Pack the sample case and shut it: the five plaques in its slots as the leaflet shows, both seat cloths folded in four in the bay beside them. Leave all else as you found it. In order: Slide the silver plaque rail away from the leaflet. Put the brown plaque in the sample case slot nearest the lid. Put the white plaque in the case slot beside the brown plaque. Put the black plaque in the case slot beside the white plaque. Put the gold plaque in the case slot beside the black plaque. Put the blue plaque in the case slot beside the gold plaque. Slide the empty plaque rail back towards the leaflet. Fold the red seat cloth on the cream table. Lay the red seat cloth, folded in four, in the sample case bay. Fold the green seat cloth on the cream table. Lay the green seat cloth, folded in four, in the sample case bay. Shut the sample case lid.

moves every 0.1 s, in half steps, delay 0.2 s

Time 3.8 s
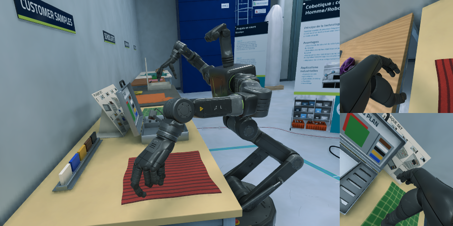C515 R497536617500600500401500484096t515488623i521606624m504606625r487607622l472604602e552510691 L485584378500600500576500565047t515484625i523422625m506422625r490460566l478461560e574541428

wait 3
R501498504 L500496503
L500494506
R501498504
hold
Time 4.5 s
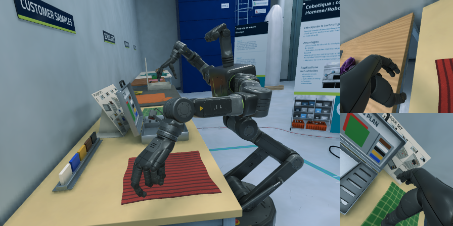C515 R497536617500600500401500484096t515488623i521606624m504606625r487607622l472604602e552510691 L485584378500600500576500565047t515484625i523422625m506422625r490460566l478461560e574541428

hold
hold
B500502498
B499507489
B497515476
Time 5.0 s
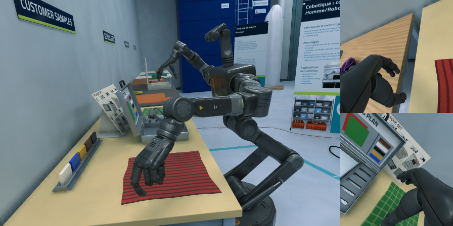C515 R497536617500600500401500484096t515488623i521606624m504606625r487607622l472604602e552511691 L485583378500600500576500565047t515484625i523422625m506422625r490460566l478461560e574541428

B495524463
B494533452
B494539442
B494545434
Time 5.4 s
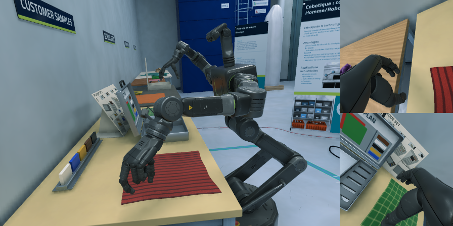C515 R502536619500600499400500491096t515488623i521606624m504606625r487607622l472604602e563511688 L475583381500600499580500560047t515484625i523422625m506422625r490460566l478461560e567541424

L499500499 B494548428
B493550425
B493551423
B494550425
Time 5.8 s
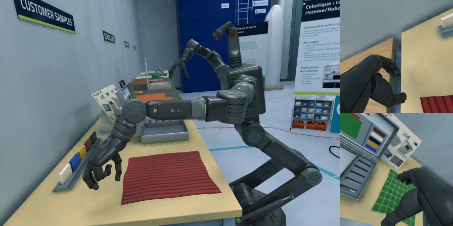C515 R520536617500600500400500510096t515488623i521606624m504606625r487607622l472604602e592511674 L447583389500600500590500544047t515484625i523422625m506422625r490460566l478461560e546541414

B494548428
B494543435
B494537443
B495531453
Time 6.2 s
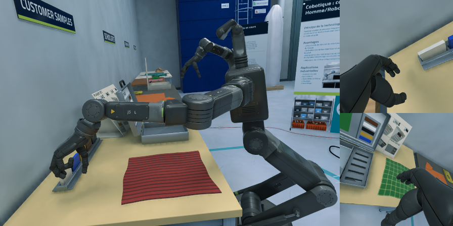C515 R539536611500600500405500532096t515488623i521606624m504606625r487607622l472604602e622511651 L417583405500600500597500522047t515484625i523422625m506422625r490460566l478461560e519541409

B496524464
B497515478
B499507490
hold
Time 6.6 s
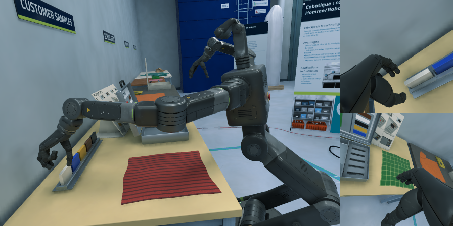C515 R550536606500600500411500545096t515488623i521606624m504606625r487607622l472604602e638511633 L399583420500600500600500508047t515484625i523422625m506422625r490460566l478461560e501541408

hold
R501498501
hold
hold
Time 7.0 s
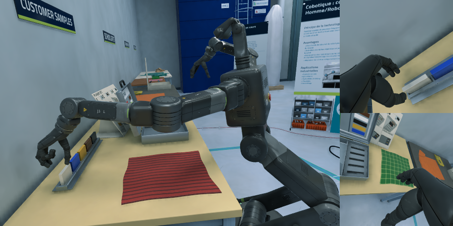C515 R551536606500600500412500547096t515488623i521606624m504606625r487607622l472604602e640511631 L397583422500600500600500506047t515484625i523422625m506422625r490460566l478461560e499541408

hold
hold
hold
L507510496
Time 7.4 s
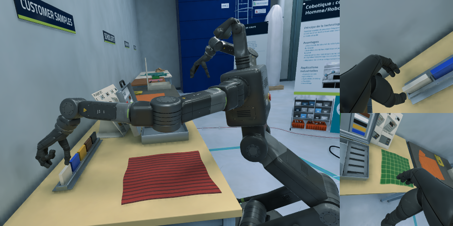C515 R551536605500600500412500547096t515488623i521606624m504606625r487607622l472604602e639510631 L397583422500600500600500506047t515484625i523422625m506422625r490460566l478461560e499541408

L510528491
L511546488
L507556493t500496500i500503500m500503500
L504562499t500494500i500505500m500505500
L501562501t500494500m500505500
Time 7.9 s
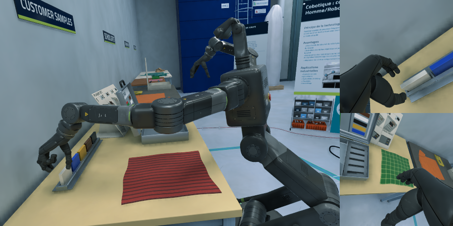C515 R551536606500600500412500547096t515488623i521606624m504606625r487607622l472604602e639511631 L399588421500600500600500506047t515484625i523422625m506422625r490460566l478461560e500543407

L501552501t500495500i500505500m500505500
L501538501t500495500i500505500m500505500
L503520500t500495500i500505500m500505500
Lt501499500i500499500m501500500
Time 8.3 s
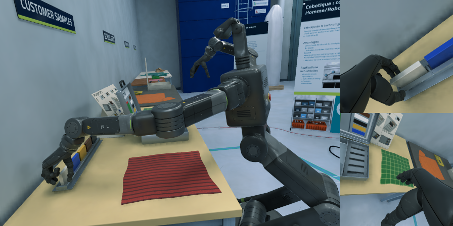C515 R551536606500600500412500547096t515488623i521606624m504606625r487607622l472604602e640511631 L399601420500600500600500506036t515478625i523427625m506428625r490460566l478461560e500546407

Lt501492498i500503499m500504498r500500499l501500499
Lr500500498l501500498
Lr500500497
Ll500499498
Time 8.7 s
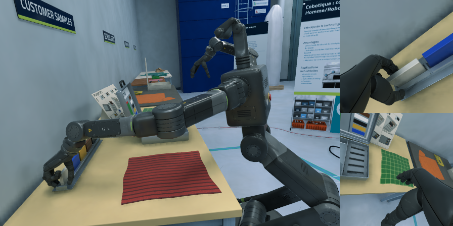C515 R551536606500600500412500547096t515488623i521606624m504606625r487607622l472604602e640511631 L399602420499600500600501506032t514476624i524429625m506429625r490460565l479461559e500547407

hold
L502506490
L503502470r500499499l500500499
L504500445
L507502421
L507504415t494493499m500502500r500500499
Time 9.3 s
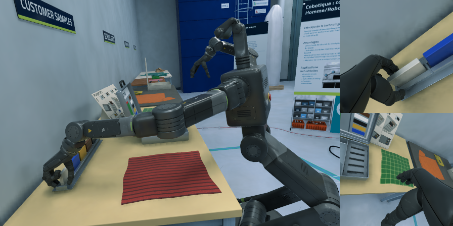C515 R551536606500600500412500547096t515488623i521606624m504606625r487607622l472604602e640511631 L399602419500600500600500506032t516477624i524430625m506429625r490460563l479460557e500547407

L507506424t497495499
L504496451t500499500i500499500m500499500
L505494476t500507501i500495501m500495501r500500502l500500501
L503494494t500514501i500490501m500490501l501501503
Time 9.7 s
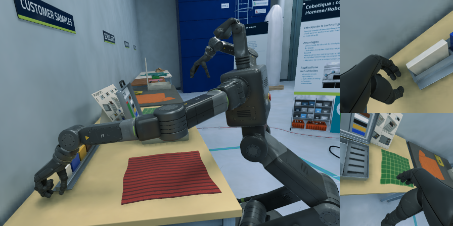C515 R551536606500600500412500547096t515488623i521606624m504606625r487607622l472604602e639511631 L400603406500600500600500506023t515470623i524432625m506433624r490459562l478460556e502547405

Lt500515501i500490501m500490501
Li500494500m500493500r500500502l500500502
hold
Lr500500502l500500501
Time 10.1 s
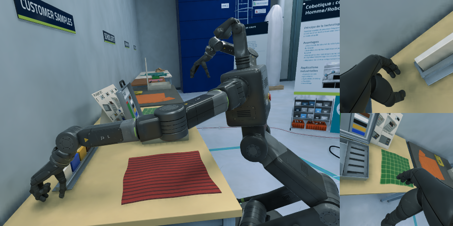C515 R551536606500600500412500547096t515488623i521606624m504606625r487607622l472604602e640511631 L400603401500600500600500506043t515481624i524423626m506424625r490459564l479461558e502547405

L501498504
L500496518
L499496538
L497496554
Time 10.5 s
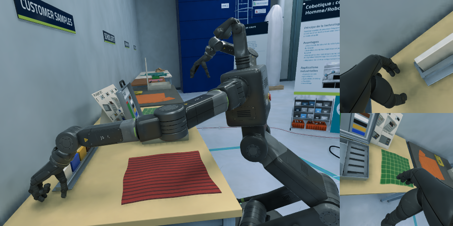C515 R551536605500600500412500547096t515488623i521606624m504606625r487607622l472604602e640511631 L400603402500600500600500506050t515486624i524421625m506421625r490459566l479461560e502547405

L497498562
L497498559e493494507
L499500552
L498502542
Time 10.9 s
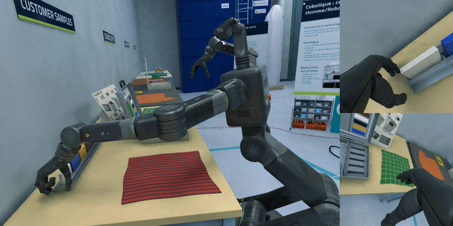C515 R551536606500600500412500547096t515488623i521606624m504606625r487607622l472604602e640511631 L399603412500600500600500506050t515486624i524421625m506421625r490459566l479461560e501547405

L500504535
L500502521
hold
hold
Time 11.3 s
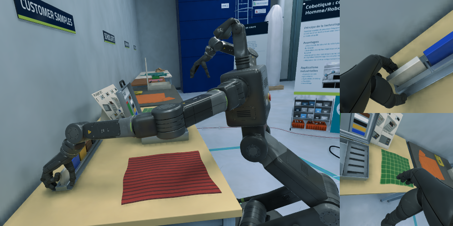C515 R551536606500600500412500547096t515488623i521606624m504606625r487607622l472604602e639511631 L399604420500600500600500506050t515486624i524421625m506421625r490459566l479461560e500547407

Lt500497500i500503500m500502500
Lt500494500i500505500m500505500
Li500505500
Lt500495500i500505500m500505500
Lt500496500i500505500m500504500
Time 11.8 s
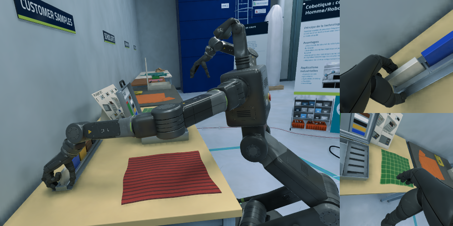C515 R551536606500600500412500547096t515488623i521606624m504606625r487607622l472604602e639511631 L399604420500600500600500506043t515482624i524425625m506424625r490459566l479461560e500547407

Lt500496500i500501500m500505500
L503498500t500496499i500503499m500502499
Lt501485497i499508498m500506498r500500497l500500498
Lt502475493i498513497m500511496l501500497
Lt502473492i498514497m500513496r500500497
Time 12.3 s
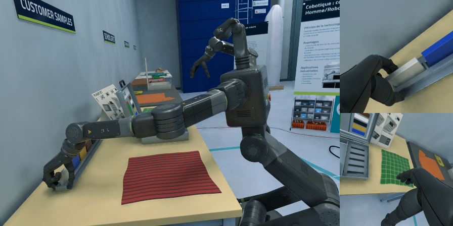C515 R551536606500600500412500547096t515488623i521606624m504606625r487607622l472604602e639511631 L399604420500600500600500506037t515479624i524427625m506427625r490459566l479461560e500547407

Lt502473492i499516497m500514496r500500497l501499497
hold
Lm499514496r500500497l500500498
Li498515496r500500497l500500498
